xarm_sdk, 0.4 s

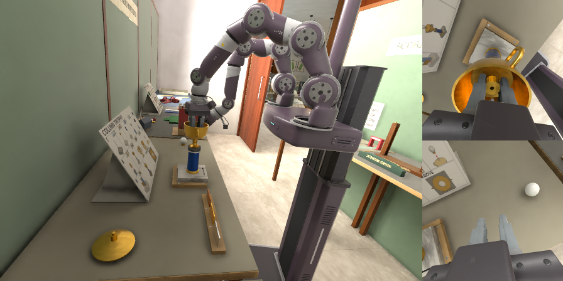R 459 -235 156, 65 -7 -75, -11 -99 0, 24. L 452 21 226, 0 -1 -100, -87 -49 0, 25. Base. Camera 389 858 484, -1 -94 -33, -99 -3 11
right.set_servo_cartesian([459.3, -234.8, 156.4, -179.9, -41.1, -6.2])
right.set_gripper_position(219)
left.set_servo_cartesian([451.6, 21.4, 225.9, 179.8, -0.7, -60.6])
left.set_gripper_position(223)
base.move(0.0, 0.0, 0.0)

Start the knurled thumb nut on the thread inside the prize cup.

right.set_servo_cartesian([459.2, -234.5, 156.6, -180.0, -41.0, -6.1])
left.set_servo_cartesian([449.5, 23.5, 224.1, 180.1, 0.1, -113.0])
left.set_gripper_position(0)
